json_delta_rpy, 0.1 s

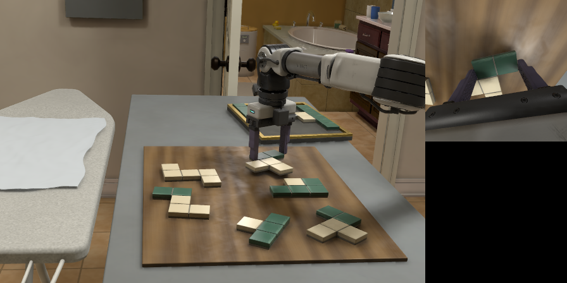R 659 -187 40, -1 -1 -100, -95 -32 1, 78. Base. Camera 1121 1035 495, -24 -92 -32, -97 24 4

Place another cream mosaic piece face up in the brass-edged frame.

{"arm": {"position": {"x": -4.4, "y": -6.6, "z": 8.6}, "rotation": {"roll": 0.4, "pitch": -0.1, "yaw": -0.5}, "grip": 0.59}}
